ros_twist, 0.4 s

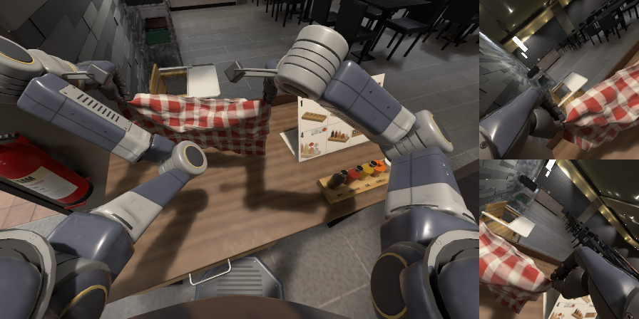R 514 -77 1172, 29 0 -96, 96 0 29, 0, tips 14 39 124, 24 47 125, 6 48 124, -10 43 56, -22 42 51. L 514 309 1167, 29 0 -96, -96 1 -29, 0, tips 11 -39 124, 18 -51 125, 5 -51 125, -10 -43 56, -22 -42 51. Base. Head 0 54. Camera 113 1 1451, 58 0 -82, 0 -100 0

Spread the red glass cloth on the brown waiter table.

right_twist: {linear: {x: -0.003, y: 0.000, z: 0.001}, angular: {x: 0.00, y: 0.00, z: 0.00}}
right_gripper: {position: 0.000}
right_thumb: {thumb_x: 0.000, thumb_y: 0.000, thumb_z: 0.000}
right_index: {index_x: 0.000, index_y: 0.000, index_z: 0.000}
right_middle: {middle_x: 0.000, middle_y: 0.000, middle_z: 0.000}
right_ring: {ring_x: 0.000, ring_y: 0.000, ring_z: 0.000}
right_little: {little_x: 0.000, little_y: 0.000, little_z: 0.000}
left_twist: {linear: {x: -0.004, y: 0.002, z: 0.000}, angular: {x: 0.00, y: 0.00, z: 0.00}}
left_gripper: {position: 0.000}
left_thumb: {thumb_x: 0.000, thumb_y: 0.000, thumb_z: 0.000}
left_index: {index_x: 0.000, index_y: 0.000, index_z: 0.000}
left_middle: {middle_x: 0.000, middle_y: 0.000, middle_z: 0.000}
left_ring: {ring_x: 0.000, ring_y: 0.000, ring_z: 0.000}
left_little: {little_x: 0.000, little_y: 0.000, little_z: 0.000}
cmd_vel: {linear: {x: -0.251, y: -0.088}, angular: {z: 0.483}}
head: {pan: 0.00, tilt: 0.00}
